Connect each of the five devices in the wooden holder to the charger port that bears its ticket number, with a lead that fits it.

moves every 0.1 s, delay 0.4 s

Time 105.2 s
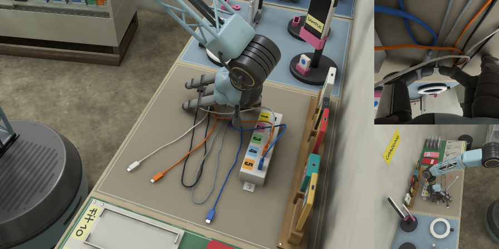C547 R526674434491587548401486508010t500481658i530610669m500515660r470611668e439556440

R501478497488489492500t500507496m500489494r500495503
R501479498487489492500t500508496i500493504m500487494r500494503
R501478497486489492500t500510495i500494503m500485492r500494503
R502478496486489491500t500511494m500483490r500496502
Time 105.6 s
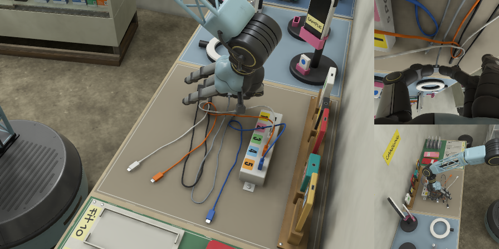C547 R526665432493592539400492500010t500482658i530609669m500515660r470606671e437544446

R502478495487489491500t500512493i500496502m500482489r500497501
R502479495487489491500t500513493m500481489r500499500
R502480495487489491500i500499500m500480488r500501499
R502481495487490491500t500513492i500501499m500479488
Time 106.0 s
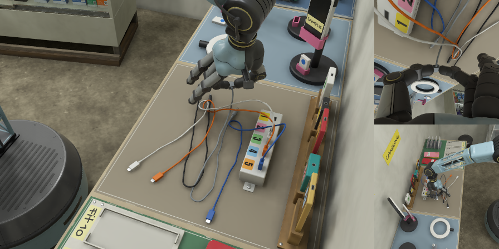C547 R527655430501598518402505482010t500482658i530600674m500515660r470598675e432530456

R502482494487490491500t500514492m500478487r500502499
R502483494487490491500t500514491m500478486
R503484493487490490500
R503485493487490490500t500515490i500499501m500477485r500499500
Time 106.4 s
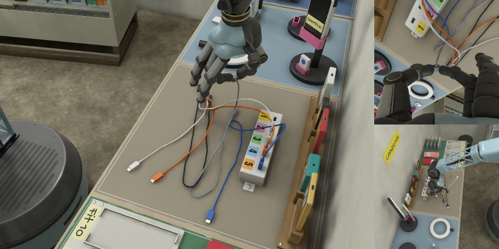C547 R528647428511599503406512467009t500482659i530597675m500515661r470597675e426519464

R503487492487490490500
R504489492487490490500t500516490i500497501m500475484r500498501
R504491492487490490500
R504494492487490490500
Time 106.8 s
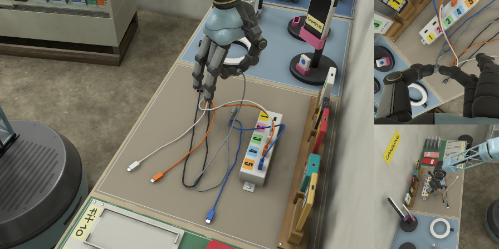C547 R530640425526596487415516450009t500482659i530599674m500515661r470598674e421511471

R505495491487490490500i500499501r500498501
R505498491487490490500
R505501491487491490500
R506503490486492490500
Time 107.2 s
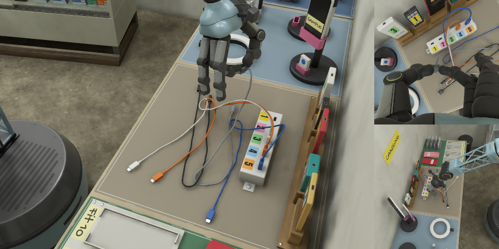C547 R532636421542587475426516435009t500482659i530596675m500514661r470596675e417506475

R507505490486492490500
R508508490485493492500
R508511490484495493500
R510513490482495493500
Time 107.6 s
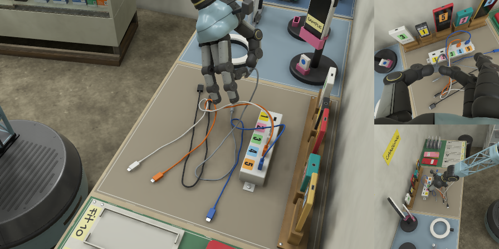C547 R534635417557575466438512422009t500482659i530595676m500514661r470595676e417507480

R511516489482495493500e522549544
R514521487485496495500e523554536
R516526487488497496500e523555524
R517529486492499497500
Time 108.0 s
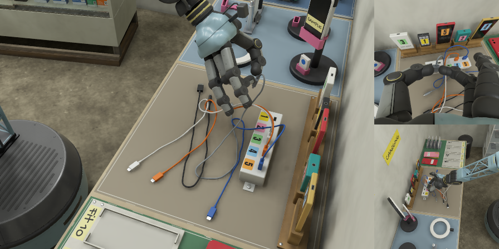C547 R538638413568559458448499415009t500482659i530595676m500514661r470595676e424518492

R517529486495500498500
R513522489
R507514493
R502506497
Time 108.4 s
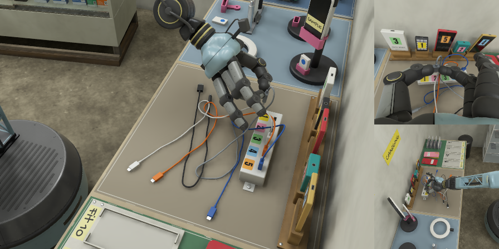C547 R545648406575545451453484413009t500482659i530595676m500514661r470595676e433539501

Rt500513492i500498501m500480488r500498501
Rt500509494i500496501m500486492r500496502
Rt500509495i500497501m500487493r500497501
Ri500499500r500499500
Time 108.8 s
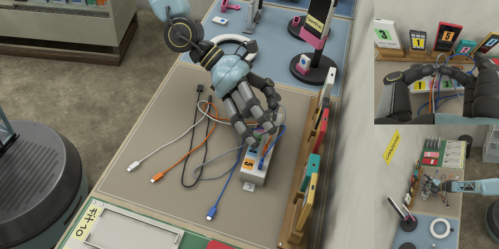C547 R549655403575544450453483414009t500482659i530595676m500514661r470595676e437548499

R500503500500499500500i500502499r500501499
R500505500500499499500
R499506499500499499500
R499505500500498499500
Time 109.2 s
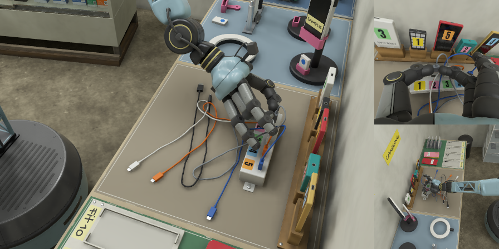C547 R549655403575544450453483414009t500482659i530592677m500514661r470592677e437548500

R499505499
R499506499
R499506500
R499505500
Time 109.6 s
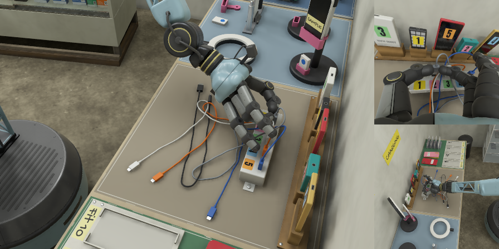C547 R549657403576543451454483413009t500482659i530593677m500514661r470593676e438549498

R499504500
hold
hold
hold
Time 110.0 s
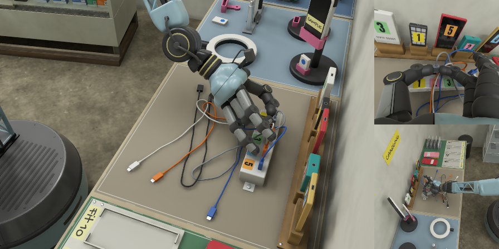C547 R549659403577543452455483412009t500482659i530593677m500514661r470593676e438550498

hold
R500501500
R500502500
R500502500500501500500
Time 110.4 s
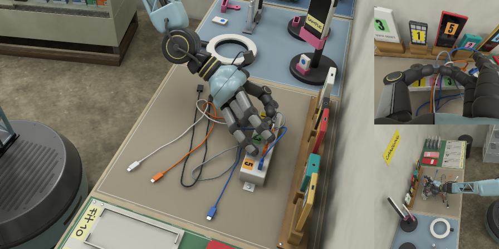C547 R549660403577543452455483412009t500482659i530593677m500514661r470593676e439551498

R500502500
R500502500
R500502500
R500502500
R500503500
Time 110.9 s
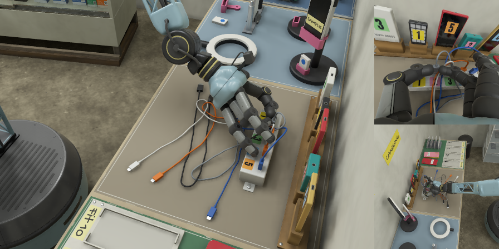C547 R549661403576543452454483413009t500482659i530593677m500514661r470593676e439552498

R500504499t500510494i500501500m500484491r500502500
Rt500512493m500482489e501506503
R500504499t500513492m500479487r500501500
Rt500514492m500477486
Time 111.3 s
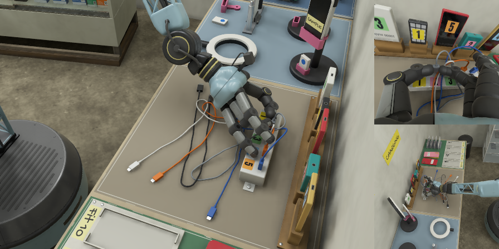C547 R549661404576543451454483413009t500482659i530593677m500515661r470593676e439552498

Rt500516490m500475484
R499503499t500517490m500474483
hold
hold
